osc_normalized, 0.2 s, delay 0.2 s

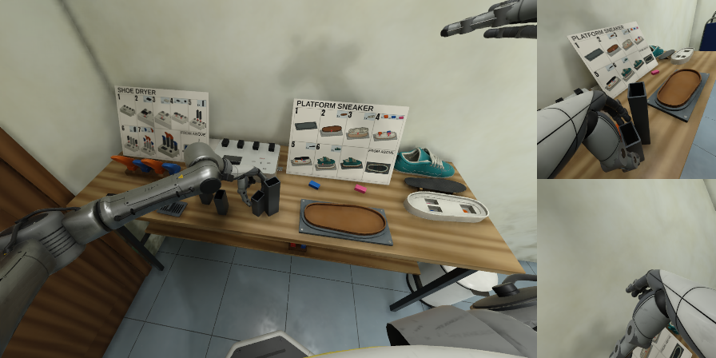R 474 -456 564, 93 22 -30, 24 -97 4, 104, tips 9 -10 133, 25 112 135, 7 113 135, -11 113 131. L 567 -81 88, -30 -23 -93, -62 78 0, 57, tips 13 -14 134, 26 -87 135, 7 -88 135, -11 -43 71. Base. Camera 133 -20 632, 67 -15 -73, -23 -97 0

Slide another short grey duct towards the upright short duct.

[0.000, 0.000, 0.000, 0.000, 0.000, 0.000, -1.00, 0.000, 0.000, 0.000, 0.000, 0.000, 0.000, 0.000, 0.000, 0.000, 0.000, 0.000, 0.000, 0.001, 0.001, -0.005, 0.000, 0.000, 0.000, -0.10, 0.000, 0.000, 0.000, 0.000, 0.000, 0.000, 0.000, 0.000, 0.000, 0.000, 0.000, 0.000, 0.000, 0.000, 0.000]
